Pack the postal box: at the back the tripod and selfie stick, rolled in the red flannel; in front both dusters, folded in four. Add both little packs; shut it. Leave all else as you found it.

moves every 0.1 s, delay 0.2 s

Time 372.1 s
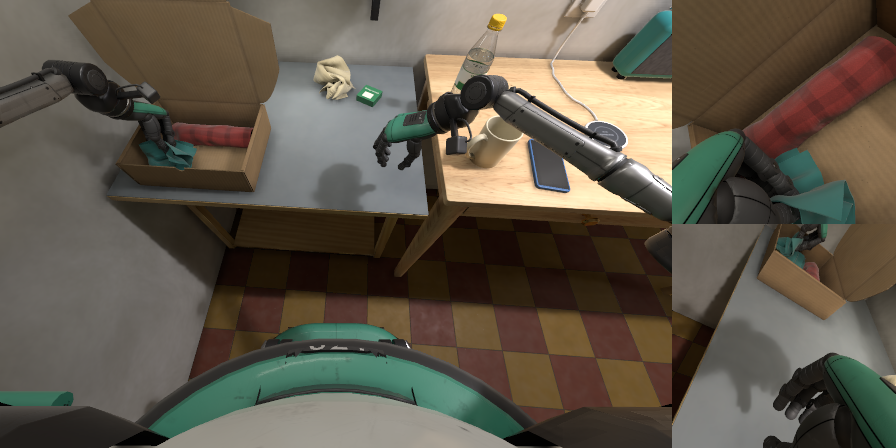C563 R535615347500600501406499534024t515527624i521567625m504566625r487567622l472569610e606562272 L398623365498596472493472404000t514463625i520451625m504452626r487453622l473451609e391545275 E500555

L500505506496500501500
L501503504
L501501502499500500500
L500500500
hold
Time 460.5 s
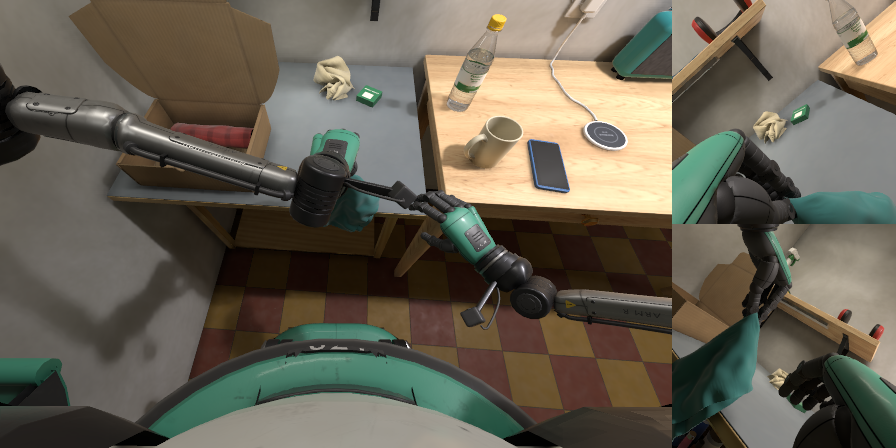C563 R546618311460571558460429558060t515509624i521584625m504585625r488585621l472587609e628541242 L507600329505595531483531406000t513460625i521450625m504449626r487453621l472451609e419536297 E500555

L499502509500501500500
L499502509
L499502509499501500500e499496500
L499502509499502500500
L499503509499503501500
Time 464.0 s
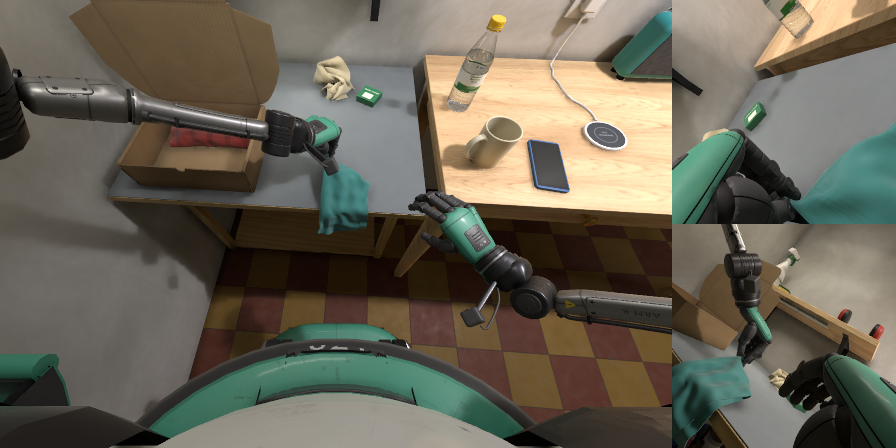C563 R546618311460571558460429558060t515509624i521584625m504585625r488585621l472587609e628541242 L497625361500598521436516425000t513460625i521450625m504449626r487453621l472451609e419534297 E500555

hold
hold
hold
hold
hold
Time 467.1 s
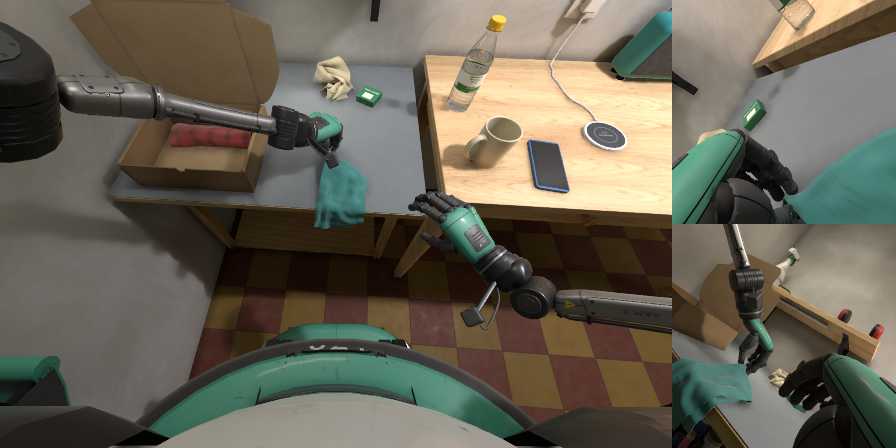C563 R546618311460571558460429558060t515509624i521584625m504585625r488585621l472587609e628541243 L498628368500598521436516425012t515467624i521441625m504438625r487438622l471437610e426536299 E500555

hold
hold
hold
hold
hold
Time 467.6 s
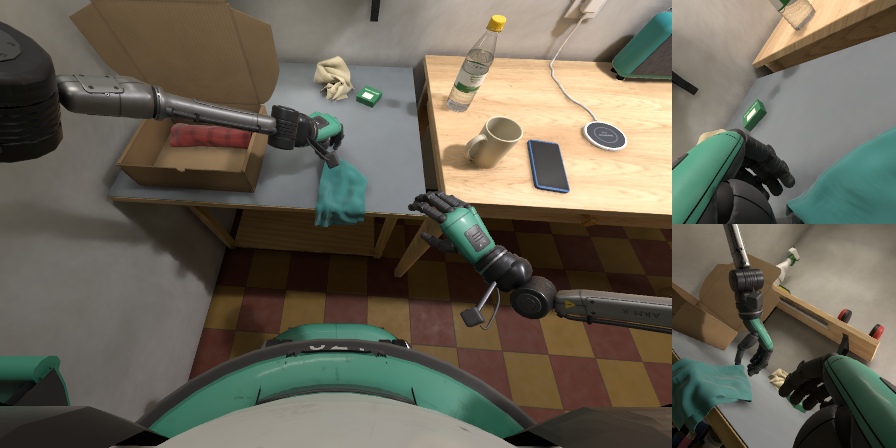C563 R546618311460571558460429558060t515509624i521584625m504585625r488585621l472587609e628541243 L498628368500598521436516425023t515472624i521434625m504434625r487435622l472432610e426536299 E500555

hold
hold
hold
hold
L500498500t500501500i500499500m500499500r500498500l500499500
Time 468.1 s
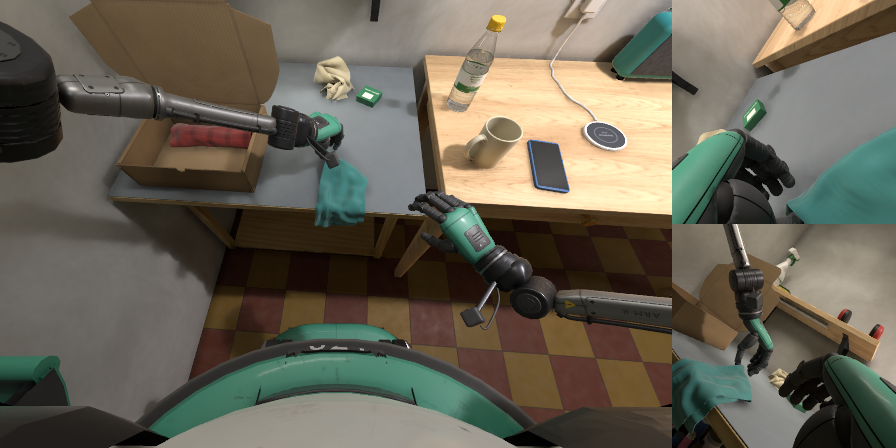C563 R546618311460571558460429558060t515509624i521584625m504585625r488585621l472587609e628541243 L498628368500598521436516425023t515472624i521434625m504434625r487435622l472432610e426536299 E500555

L500493500t500506500i500493500m500493500r500493500l500493500
L499487500t500512500i500488500m500488500r500490500l500488500
L498484499501500500500t500516500i500484500m500485500r501488500l501487500
L498485499t500518500i500482500m500484500r501486501l500484499
L498486499501500500500m500488500r500486500l500488499
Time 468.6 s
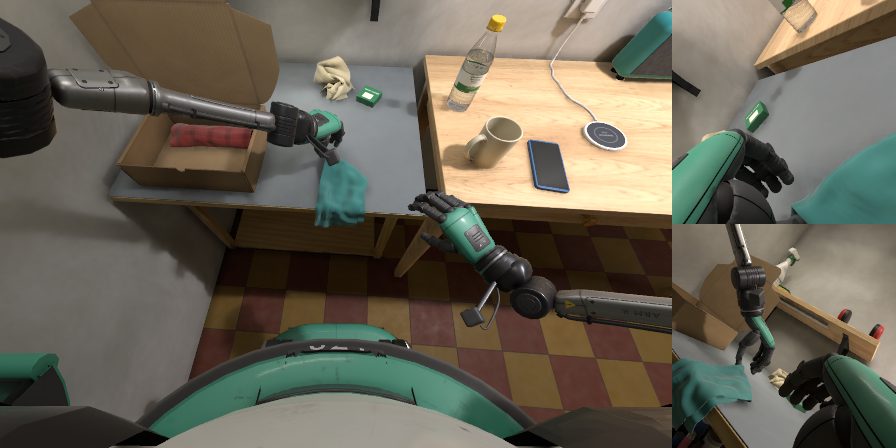C563 R546618311460571558460429558060t515509624i521584625m504585625r488585621l472587609e628541243 L498626368500598521436516425034t515477624i521428625m504428625r487429622l472426610e425533299 E500555

L497486499501500500500r500489500
L497487499
L496489499501500499500
L494491495502500497500
L492490493503500495500
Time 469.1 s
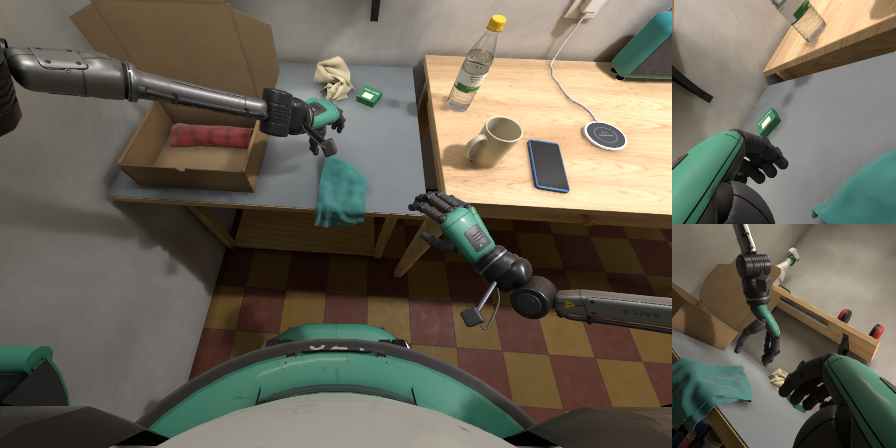C563 R546618311460571558460429558060t515509624i521584625m504585625r488585621l472587609e628541243 L497618368500597523436518426069t515495624i521411625m504411625r488410622l472409609e422529298 E500555

L489490488503500493500
L487491484503501493500
L485491480503501493500e468508480
L485492477503500493500
L484493474502500493500
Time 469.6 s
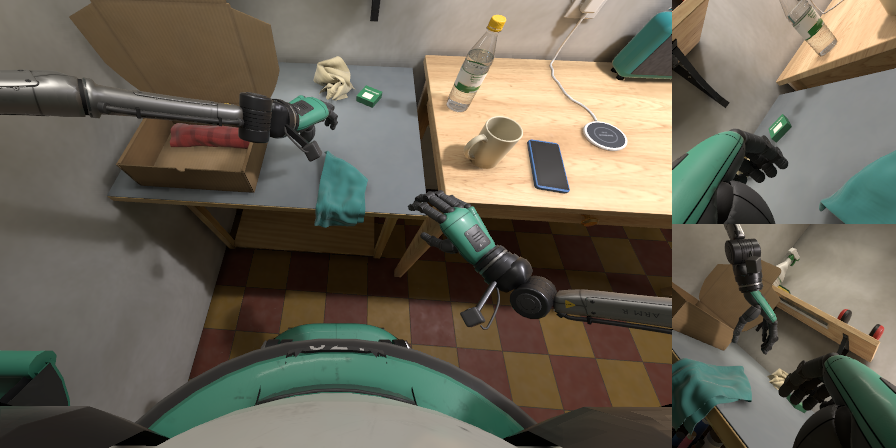C563 R546618311460571558460429558060t515509624i521584625m504585625r488585621l472587609e628541243 L492613363509596528438527427069t515495624i521411625m504411625r488410622l472409609e409532292 E500555

L484494473503500493500
L485495472503500493500
L486496472503500493500
L488498473503501493500
L490500474503501494500
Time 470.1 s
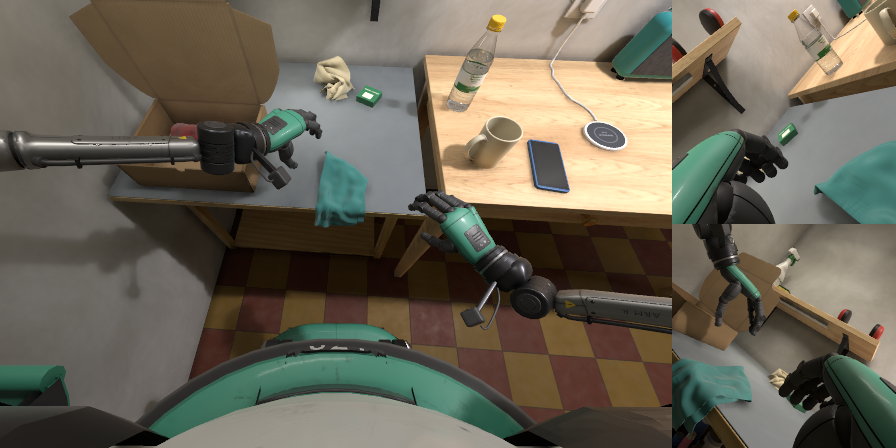C563 R546618311460571558460429558060t515509624i521584625m504585625r488585621l472587609e628541243 L484609349521592534442539429069t515495624i521411625m504411625r488410622l472409609e392539278 E500555

L493501476504500494500
L495502478505499495500e490511477
L495504478505499495500
L495505478506499495500
L496507478506500495500
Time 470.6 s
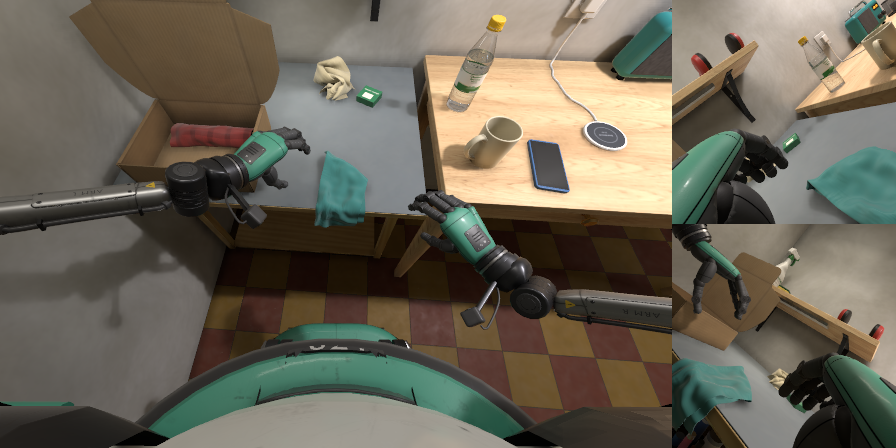C563 R546618311460571558460429558060t515509624i521584625m504585625r488585621l472587609e628541243 L480608336531586540447551432069t515495624i521411625m504411625r488410622l472409609e383546262 E500555

L496508478506500495500
L496509478506499496500
L497510478506499496500
L498512478506500495500
L498513478506500495500
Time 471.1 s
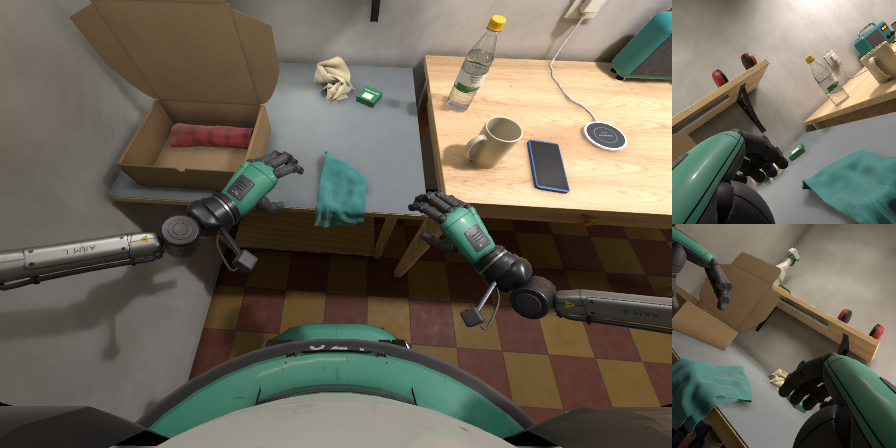C563 R546618311460571558460429558060t515509624i521584625m504585625r488585621l472587609e628541243 L478611325538578550453562438069t515495624i521411625m504411625r488410622l472409609e380551251 E500555

L499514478507499496500
L499513479506499496500
L500508487504500497500
hold
L500501500
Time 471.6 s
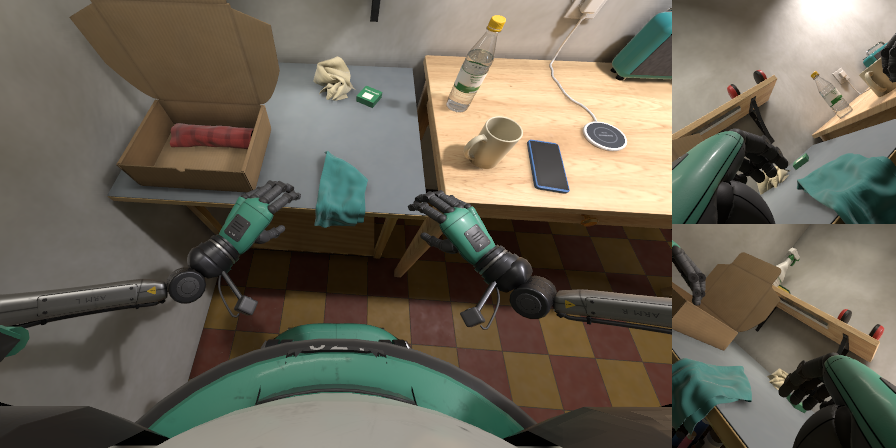C563 R546618311460571558460429558060t515509624i521584625m504585625r488585621l472587609e628541243 L477617313543568559460573445069t515495624i521411625m504411625r488410622l472409609e380555247 E500555

hold
R498500500500500501500t500498500i500503500m500502500r500502500l500502500
R492503502501500501500t500492500i500508500m500508500r500508500l501505499
R487507503503500502500t501486500i500514500m500513500r500512500l500509497
R483508504504501503500r500511500l500509496
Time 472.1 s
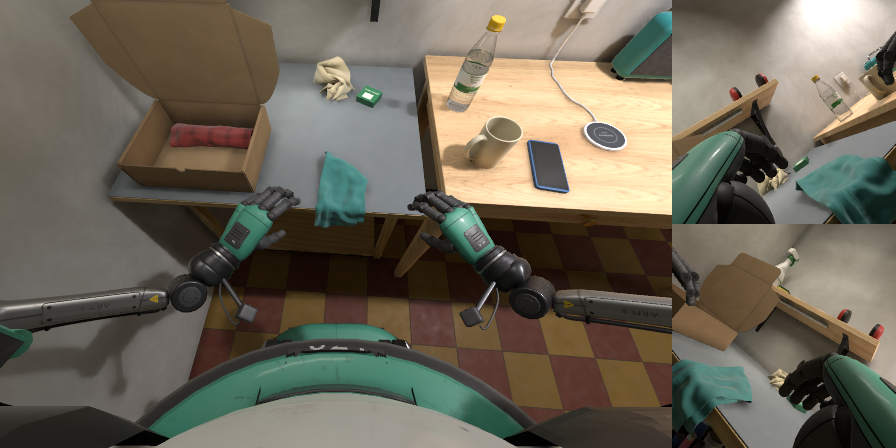C563 R545618311459570558460429558062t514509624i521585625m504586625r488586622l472589609e628542243 L477618312544567560460574446069t515495624i521411625m504411625r488410622l472409609e380556247 E500555

R483508504504501502500
R484508504503501502500t500498500
R484509504503501502500
R484509504504502502500
R485509503504502502500
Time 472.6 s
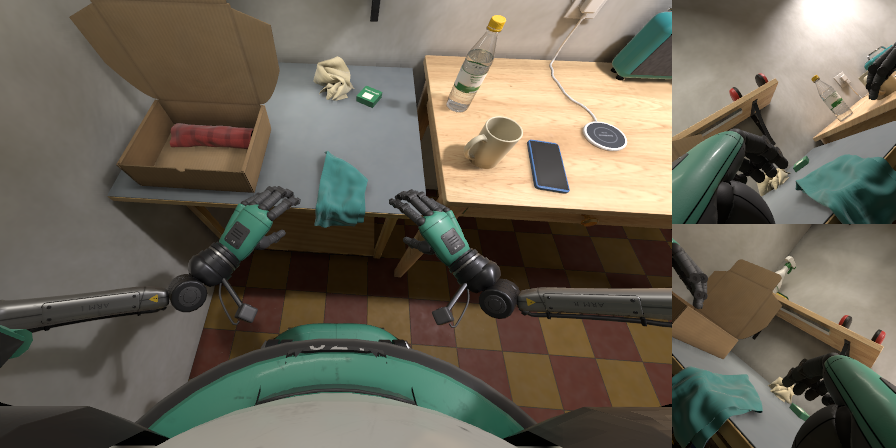C563 R537623313457565563464424554087t515495624i521598625m504598625r488598622l473595607e623549252 L477618312544567560460574446069t515495624i521411625m504411625r488410622l472409609e380556247 E500555

R486509504503501503500
R486509504503501503500
R487509504504501502500
R487510504504501502500
R487511504503501502500
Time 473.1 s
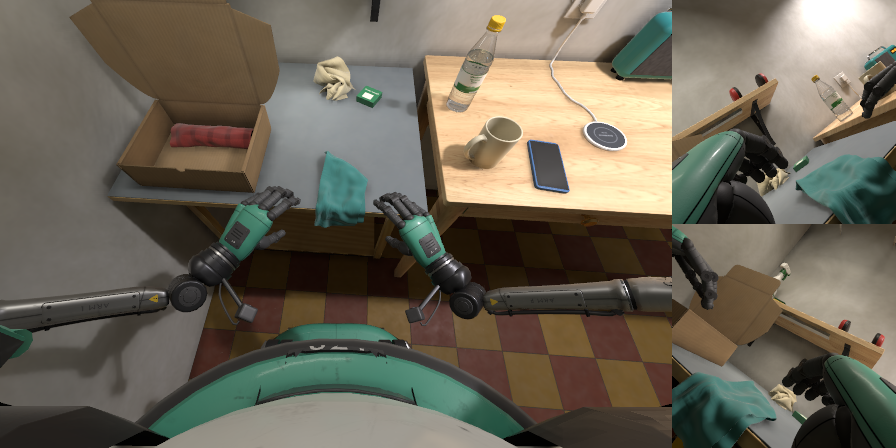C563 R529628315456558568469419549087t515495624i521598625m504598625r488598622l473595607e617559259 L477618312544567560460574446069t515495624i521411625m504411625r488410622l472409609e380556247 E500555

R487512503503502502500
R488513503504502502500
R488513503504502502500
R488513504504502502500
R489514503504502502500
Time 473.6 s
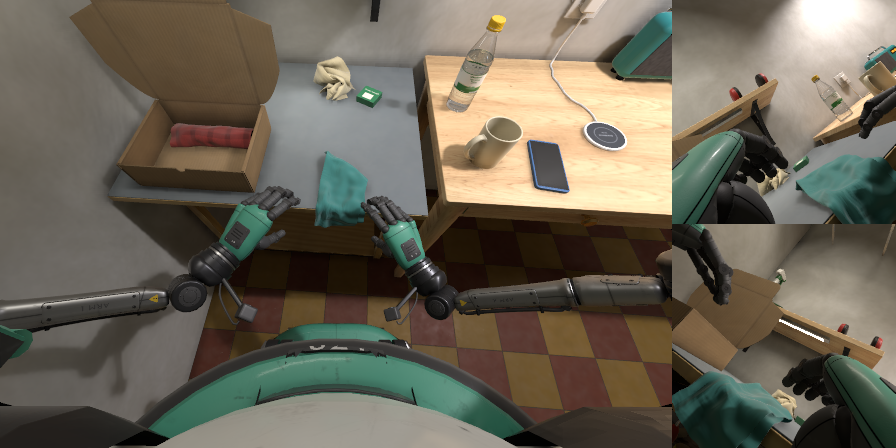C563 R522634318456551574474414544087t515495624i521598625m504598625r488598622l473595607e608568264 L477618312544567560460574446069t515495624i521411625m504411625r488410622l472409609e380556247 E500555

R490512504504502502500
R490510504504502502500
R490509505504502502500
R491506505504502502500e483510504
R492503506
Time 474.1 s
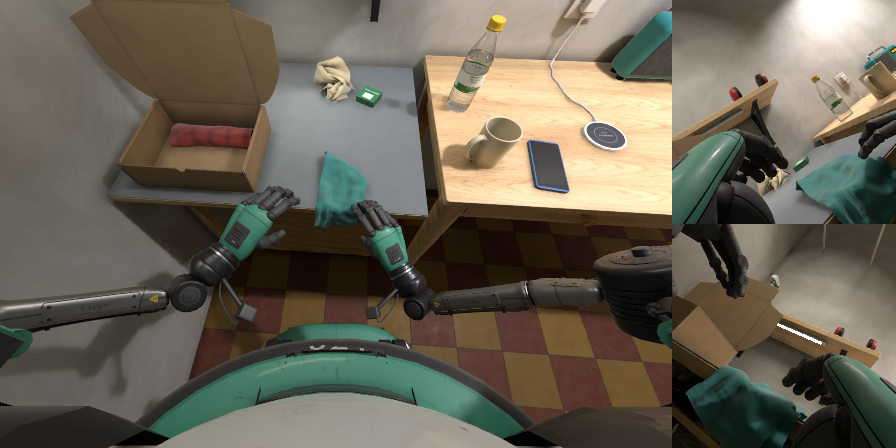C563 R516640320456543579479410538087t515495624i521598625m504598625r488598622l473595607e598577265 L477618312544567560460574446069t515495624i521411625m504411625r488410622l472409609e380556247 E500555

R493501508
R493501508
R493500509
R494500510
R494500511
